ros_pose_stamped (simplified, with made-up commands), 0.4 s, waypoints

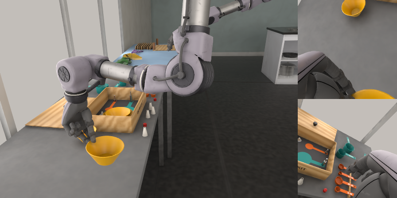R 311 -368 340, 0 0 -100, 100 0 0, 96, tips 15 -12 123, 26 105 124, 5 106 125, -16 106 122, -40 102 103. L 317 352 188, -52 9 -85, -84 15 53, 0, tips 15 -43 124, 21 -55 125, 5 -52 125, -12 -41 57, -27 -39 52. Base. Camera -145 802 573, 45 -81 -38, -88 -47 -4
right_pose: {position: {x: 0.3112, y: -0.3681, z: 0.3404}, orientation: {x: 0.707, y: 0.707, z: 0.000, w: 0.000}}
right_gripper: {position: 0.0960}
right_thumb: {thumb_x: 0.0150, thumb_y: -0.0120, thumb_z: 0.1231}
right_index: {index_x: 0.0259, index_y: 0.1054, index_z: 0.1244}
right_middle: {middle_x: 0.0050, middle_y: 0.1063, middle_z: 0.1253}
right_ring: {ring_x: -0.0161, ring_y: 0.1062, ring_z: 0.1217}
right_little: {little_x: -0.0397, little_y: 0.1020, little_z: 0.1032}
left_pose: {position: {x: 0.3166, y: 0.3522, z: 0.1884}, orientation: {x: 0.617, y: -0.737, z: -0.211, w: 0.177}}
left_gripper: {position: 0.0000}
left_thumb: {thumb_x: 0.0150, thumb_y: -0.0427, thumb_z: 0.1244}
left_index: {index_x: 0.0211, index_y: -0.0547, index_z: 0.1252}
left_middle: {middle_x: 0.0050, middle_y: -0.0525, middle_z: 0.1254}
left_ring: {ring_x: -0.0116, ring_y: -0.0415, ring_z: 0.0571}
left_little: {little_x: -0.0274, little_y: -0.0387, little_z: 0.0524}
base: {forward: 0.0000, left: 0.0000, turn_left: 0.000}

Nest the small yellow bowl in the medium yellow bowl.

right_pose: {position: {x: 0.3113, y: -0.3681, z: 0.3404}, orientation: {x: 0.707, y: 0.707, z: 0.000, w: 0.000}}
left_pose: {position: {x: 0.3169, y: 0.3523, z: 0.1887}, orientation: {x: 0.617, y: -0.737, z: -0.212, w: 0.177}}
left_thumb: {thumb_x: 0.0194, thumb_y: -0.0733, thumb_z: 0.1086}
left_index: {index_x: 0.0201, index_y: -0.0394, index_z: 0.1184}
left_middle: {middle_x: 0.0050, middle_y: -0.0380, middle_z: 0.1170}
left_ring: {ring_x: -0.0116, ring_y: -0.0421, ring_z: 0.0557}
left_little: {little_x: -0.0273, little_y: -0.0394, little_z: 0.0510}
base: {forward: 0.0169, left: -0.0185, turn_left: -0.027}
